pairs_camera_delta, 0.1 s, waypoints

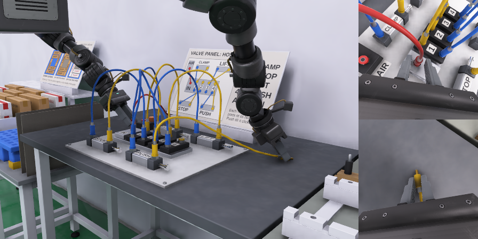R 313 107 1010, 56 78 29, 18 22 -96, 15. L -171 6 1197, 62 78 -8, -38 20 -90, 30. Camera 345, 1 -97 -23

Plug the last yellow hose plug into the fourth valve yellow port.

R: position x=-2 y=-8 z=-1 rotation rx=-0.3 ry=+0.0 rz=+0.2 grip=-15 | L: position x=-6 y=-6 z=+2 rotation rx=-0.2 ry=-0.1 rz=+0.4
